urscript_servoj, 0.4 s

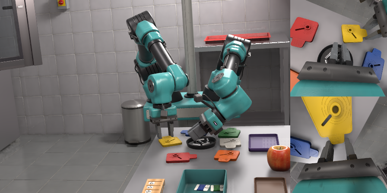R joints -17 58 76 -25 50 13, 751 -57 14, 7 3 -100, 35 -94 -1, 33. L joints -4 70 38 38 65 87, 851 56 42, 13 -81 -57, -99 -16 0, 9. Camera 2463 173 572, -96 -16 -23, -15 99 -8
servoj([-0.3013, 1.0182, 1.3351, -0.4328, 0.8641, 0.2288]) # right
rq_move(164) # right
servoj([-0.0697, 1.2271, 0.6661, 0.6634, 1.1396, 1.5185]) # left
rq_move(229) # left

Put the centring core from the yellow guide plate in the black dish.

servoj([-0.3013, 1.0178, 1.3358, -0.4331, 0.8633, 0.2291]) # right
rq_move(255) # right
servoj([-0.0688, 1.2244, 0.6671, 0.6706, 1.1411, 1.5151]) # left
rq_move(196) # left
